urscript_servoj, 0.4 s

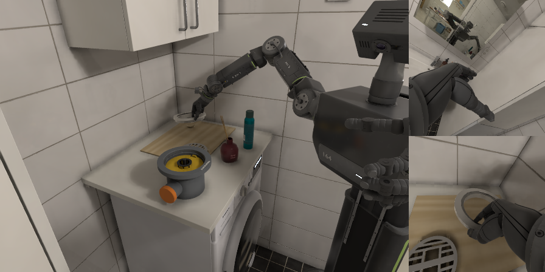R joints 23 121 -61 94 -85 30 -93, 327 -686 1035, 36 20 -91, 8 -98 -19, 8, tips 15 25 103, 13 55 106, 6 38 53, -8 35 48, -18 35 43. L joints 10 107 31 137 61 -58 159, 454 249 1393, 78 -61 -12, -61 -79 9, 81, tips 13 10 103, 18 -89 104, 3 -89 105, -11 -90 102, -24 -88 86. Torso joints 761. Base. Camera 704 413 1538, -32 -83 -46, -93 38 -3
servoj([0.4001, 2.1185, -1.0681, 1.6442, -1.4884, 0.5168, -1.6209]) # right
rq_move(228) # right
set_thumb([0.015, 0.025, 0.103]) # right
set_index([0.013, 0.055, 0.106]) # right
set_middle([0.006, 0.038, 0.053]) # right
set_ring([-0.008, 0.035, 0.048]) # right
set_little([-0.018, 0.035, 0.043]) # right
servoj([0.1724, 1.8711, 0.5342, 2.3853, 1.0646, -1.0052, 2.7731]) # left
rq_move(0) # left
set_thumb([0.013, 0.010, 0.103]) # left
set_index([0.018, -0.089, 0.104]) # left
set_middle([0.003, -0.089, 0.105]) # left
set_ring([-0.011, -0.090, 0.102]) # left
set_little([-0.024, -0.088, 0.086]) # left
set_torso([0.761])
set_base([0.000, 0.000, 0.0000])

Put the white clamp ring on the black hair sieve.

servoj([0.3513, 2.2658, -0.8977, 2.0089, -1.7402, 0.5410, -1.2995]) # right
rq_move(255) # right
set_thumb([0.014, 0.046, 0.095]) # right
set_index([0.017, 0.028, 0.093]) # right
set_ring([-0.008, 0.036, 0.047]) # right
set_little([-0.018, 0.034, 0.043]) # right
servoj([0.1731, 1.8693, 0.5337, 2.3853, 1.0654, -1.0048, 2.7708]) # left
set_base([0.000, 0.000, -0.0003])
